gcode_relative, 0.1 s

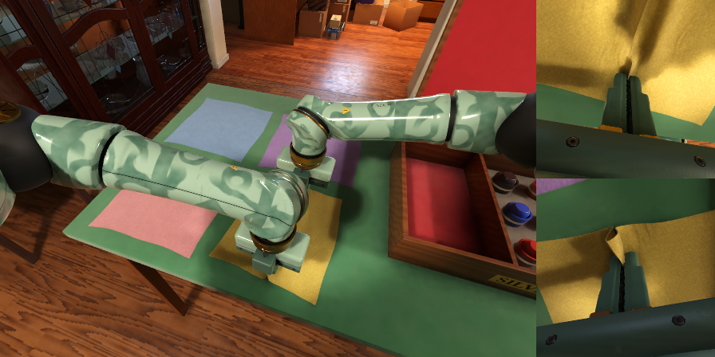R 544 -120 13, 1 0 -100, -46 -89 0, 2. L 381 -33 14, 1 0 -100, -46 -89 -1, 2. Base. Head -6 49. Camera 188 -8 487, 66 -6 -75, -10 -100 0

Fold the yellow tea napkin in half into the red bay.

T1 G91 G1 X0.0 Y0.0 Z0.0 A0.0 B0.0 C0.0 S0.0
T2 G91 G1 X0.0 Y0.0 Z0.0 A0.0 B0.0 C0.0 S0.0
